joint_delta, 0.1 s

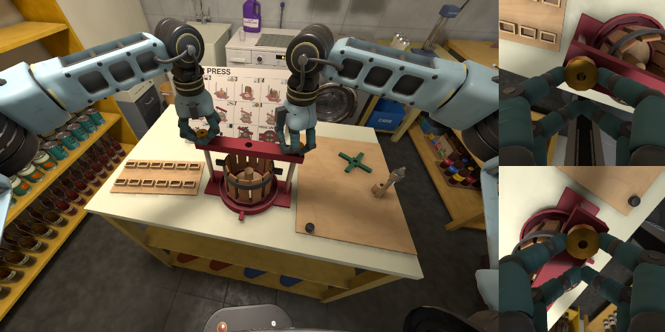R joints 103 37 -91 97 -79 97 43, 473 -138 1079, -2 -2 -100, -96 -29 3, 23, tips 19 -19 129, 19 21 131, -19 4 125, -19 -6 126. L joints 102 24 -92 79 -80 95 -28, 525 90 1080, 0 0 -100, 12 -99 0, 23, tips 18 19 130, 19 -21 131, -19 -5 125, -19 5 126. Torso joints 726. Base. Head -4 50. Camera 130 -7 1422, 64 -4 -77, -7 -100 0

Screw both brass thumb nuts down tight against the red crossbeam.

R507488486462507488857486t500529485i500456472m500475482r500526482 L487515518499483513096485t500470483i500544471m500526482r500474481 B500500500
